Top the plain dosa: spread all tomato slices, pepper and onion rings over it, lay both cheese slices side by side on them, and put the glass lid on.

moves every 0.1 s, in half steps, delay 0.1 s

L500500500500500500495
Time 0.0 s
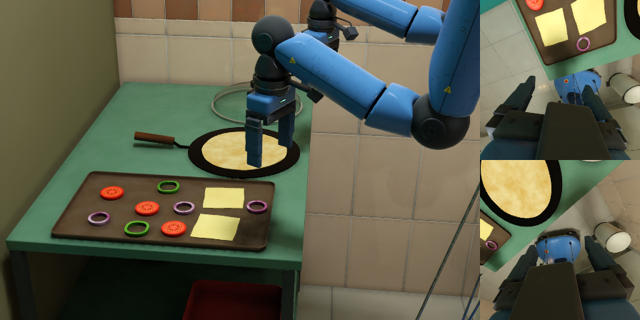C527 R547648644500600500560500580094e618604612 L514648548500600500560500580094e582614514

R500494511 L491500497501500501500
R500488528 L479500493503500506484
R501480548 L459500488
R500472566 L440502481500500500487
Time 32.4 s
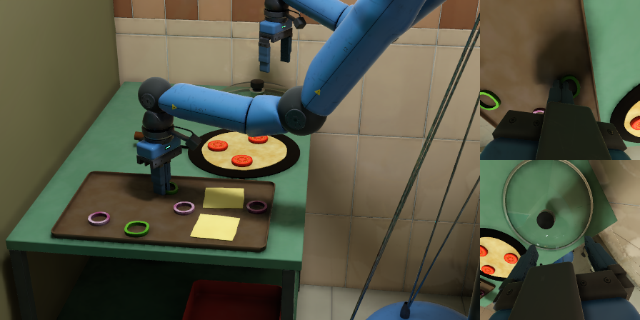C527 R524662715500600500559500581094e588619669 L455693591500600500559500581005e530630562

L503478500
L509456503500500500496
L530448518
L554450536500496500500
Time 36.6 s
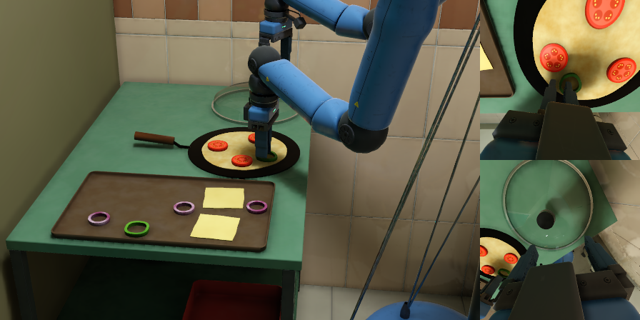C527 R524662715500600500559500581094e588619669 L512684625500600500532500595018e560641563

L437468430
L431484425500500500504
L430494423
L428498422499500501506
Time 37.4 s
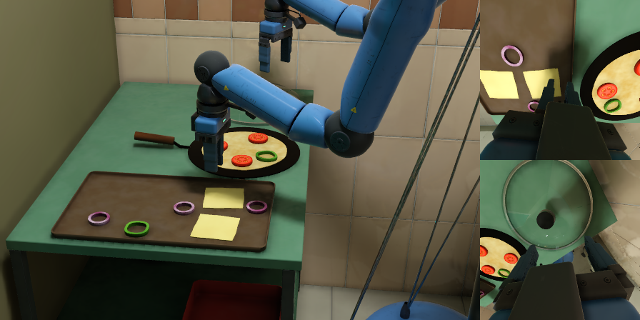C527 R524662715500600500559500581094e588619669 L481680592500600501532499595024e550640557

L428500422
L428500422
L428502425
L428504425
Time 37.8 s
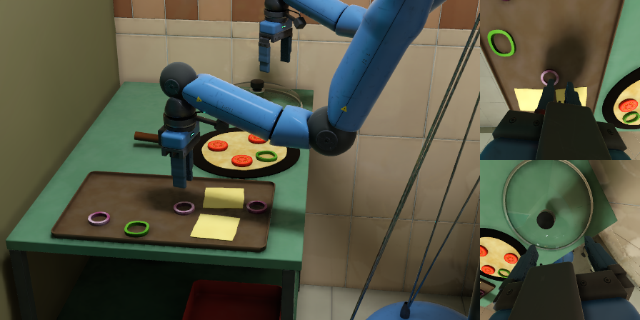C527 R524662715500600500559500581094e588619669 L465680574500600501532499595024e541637554

L431506425
L435508429
L448510444
L464510462
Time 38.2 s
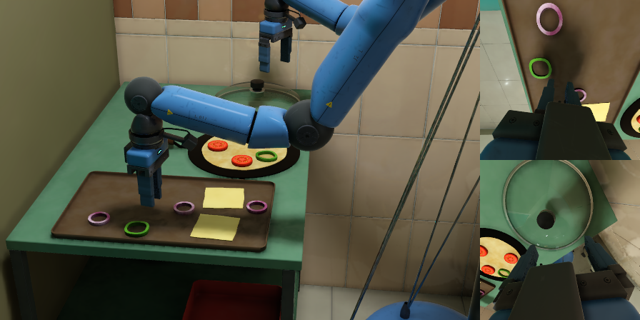C527 R524662715500600500559500581094e588619669 L452682560500600501532499595024e532633551

L480510481
L494510494
hold
hold
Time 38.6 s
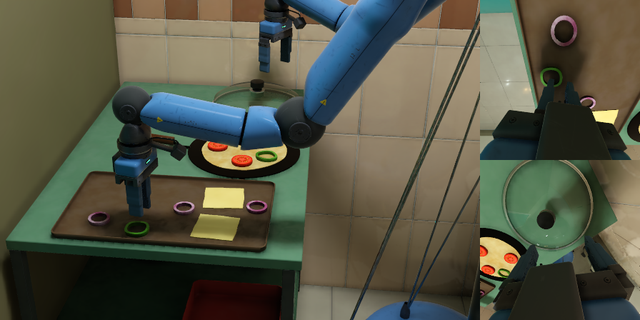C527 R524662715500600500559500581094e588619669 L448684556500600500532500595024e528631549

hold
L500500500
L500502500
L500516500
L500532500
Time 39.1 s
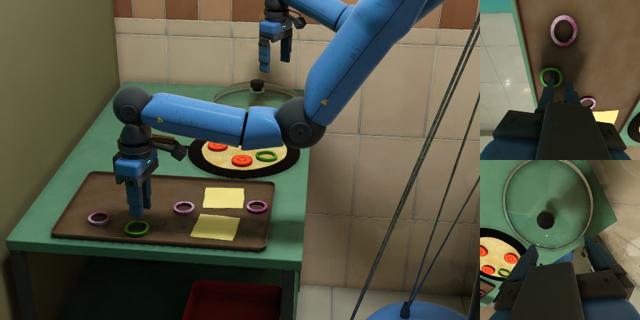C527 R524662715500600500559500581094e588619669 L448685556500600500532500595024e528631550

L501536501
L500532503
L499520501
L500506500
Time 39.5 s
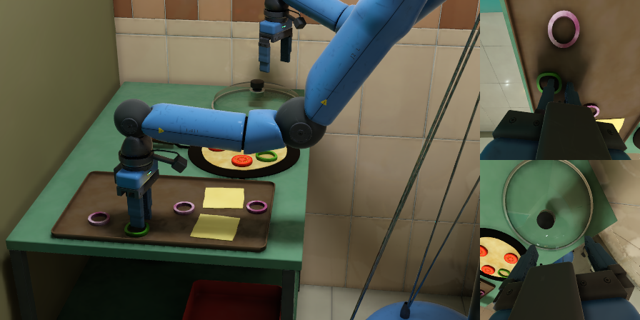C527 R524662715500600500559500581094e588619669 L448692557500600500532500595024e528631550

hold
L501500499500500500483
hold
L500498500
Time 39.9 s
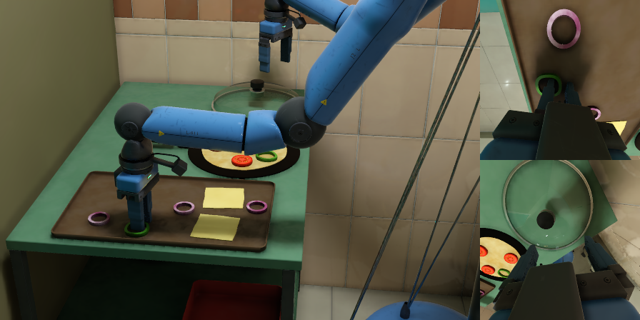C527 R524662715500600500559500581094e588619669 L448693557500600500532500595024e528631550

hold
hold
hold
hold
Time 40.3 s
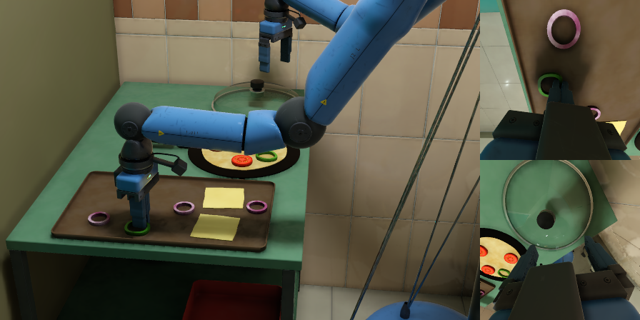C527 R524662715500600500559500581094e588619669 L448692557500600500532500595005e528631550

hold
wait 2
L501478501
L504454510
L516448535
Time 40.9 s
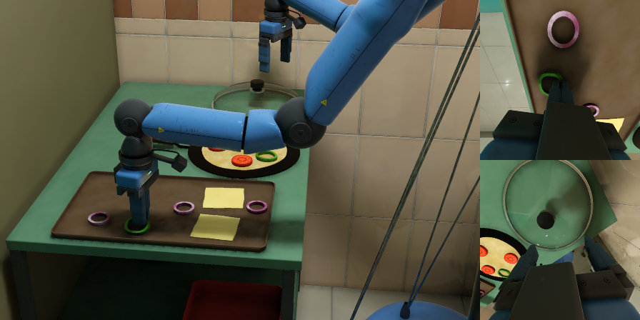C527 R524662715500600500559500581094e588619669 L448689557500600500532500595005e528631550

L529452562
L539466580
L542482588
L544492593
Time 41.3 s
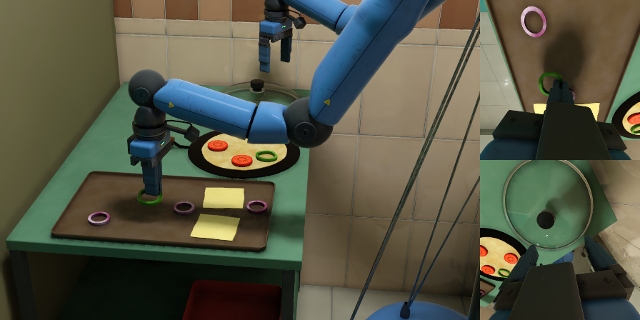C527 R524662715500600500559500581094e588619669 L455680572499600500532500595005e532633554

L542498594
L541500593
L544500593
L544500593
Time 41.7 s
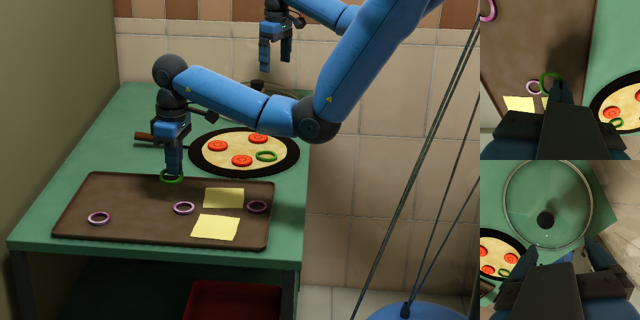C527 R524662715500600500559500581094e588619669 L466680595500600500532500595005e538634562

L544500593
L544498593
L542498591
L541498593
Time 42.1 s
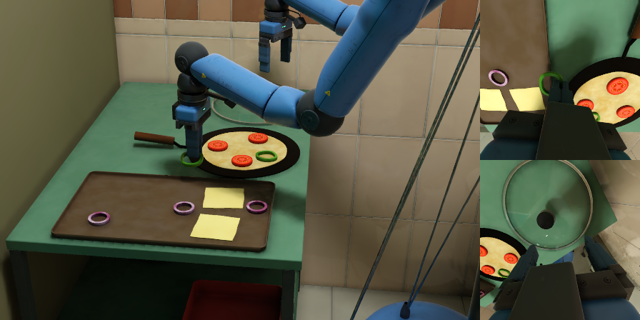C527 R524662715500600500559500581094e588619669 L475680616500600500532500595005e540633570

L542500594
L544500593
L544498593
L544500593
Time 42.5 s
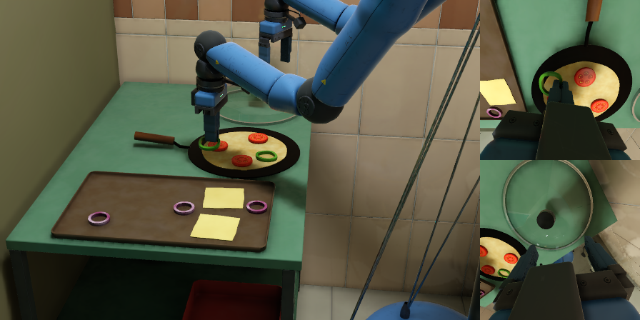C527 R524662715500600500559500581094e588619669 L484680635500600500532500595005e540631577

L542502591
L542508591
L541518587
L531532569
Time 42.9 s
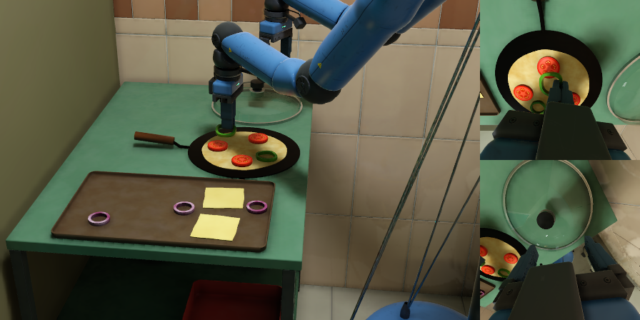C527 R524662715500600500559500581094e588619669 L493681655500600500532500595005e541625589

L521542548
L512542522
L503532506
L500518500
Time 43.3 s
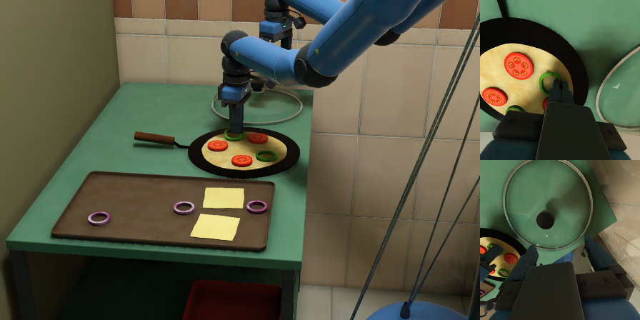C527 R524662715500600500559500581094e588619669 L497690664500600499532501595005e540619598

hold
hold
hold
L500500500500500500513
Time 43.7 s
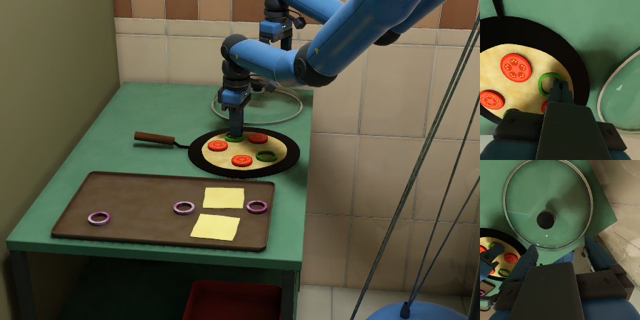C527 R524662715500600500559500581094e588619669 L497692664500600500532500595005e540619598

hold
hold
hold
L501494499
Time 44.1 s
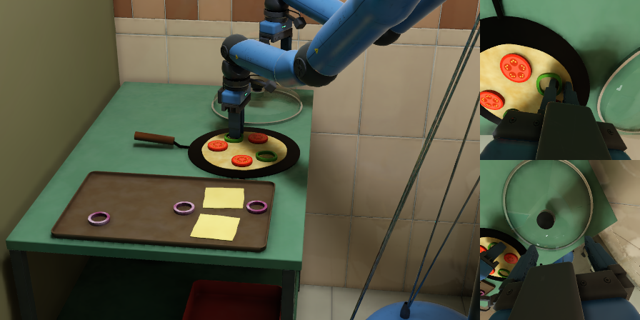C527 R524662715500600500559500581094e588619669 L497692664500600500532500595018e540619598

L501476496
L501458487
L505452457
L509456425
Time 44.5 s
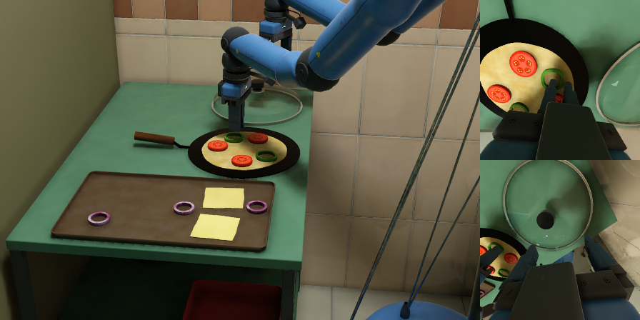C527 R524663715500600500559500581094e588619669 L497685662500600500532500595018e541621596

L508470405
L511486397499498499504
L513496395
L513500395499498499506
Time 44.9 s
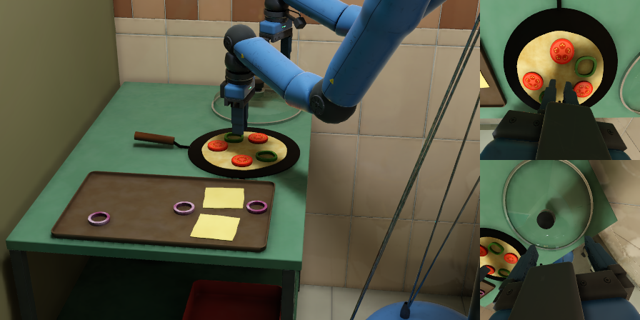C527 R524662715500600500559500581094e588619669 L500680641500600501532500595018e547632581

L511502394
L511502394500496500500
L511500394
L513500395497498500500
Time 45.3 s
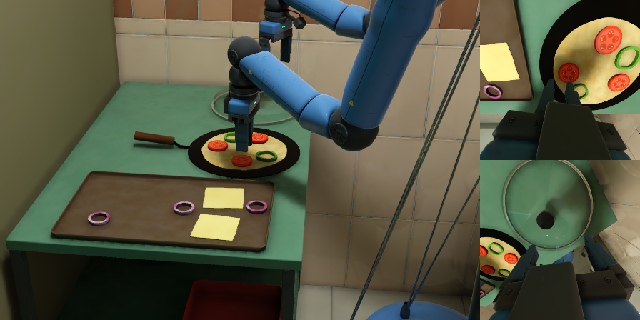C527 R524662715500600500559500581094e588619669 L503679615500600501529499596024e558641560

L511502397497498500500
L511502397
L511504397499496499500
L511506397
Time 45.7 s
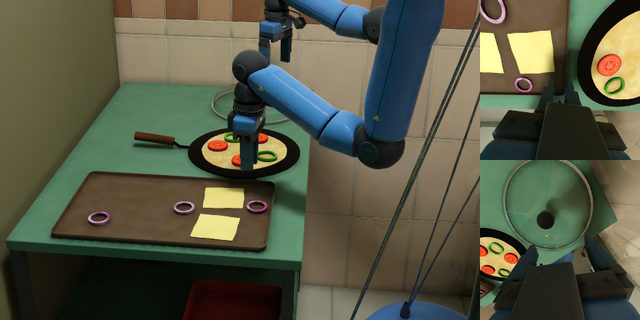C527 R524662715500600500559500581094e588619669 L505680595500600501528499596024e566643551

L511508399
L510512409
L507512429
L503512450499500501500
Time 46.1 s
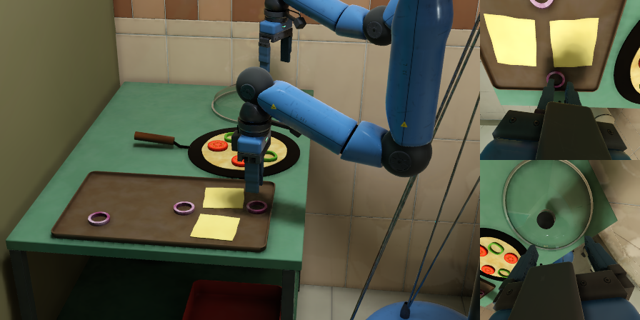C527 R524662715500600500559500581094e588619669 L507682574501600501527499596024e577643544

L502512475
L501510493
L499506499
hold
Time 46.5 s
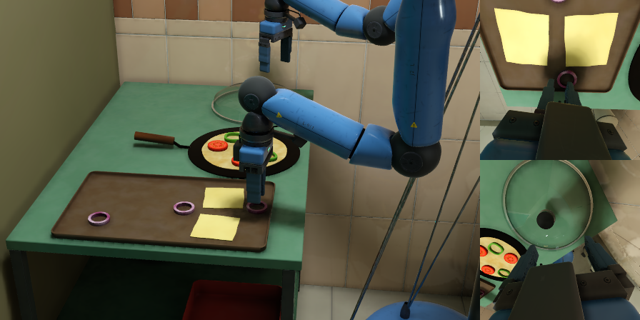C527 R524662715500600500559500581094e588619669 L508684569500600500527500596024e581643543

L500500500
hold
L500502500
L499518499
L497536500500498500500
